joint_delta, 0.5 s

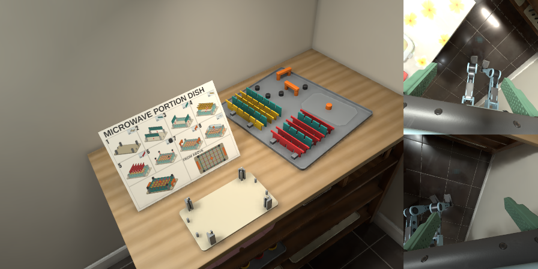R joints 141 -12 72 108 -116 -104 -102, 347 -507 230, 0 0 -100, 0 -100 0, 110. L joints 156 46 -89 116 -56 102 -106, 386 193 248, 0 0 -100, 0 -100 0, 110. Torso joints 350. Base. Camera 607 409 905, 45 -56 -70, -85 -52 -13

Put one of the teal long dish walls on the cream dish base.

R499500501498501500502500 L499499499498499500499500 B563439610
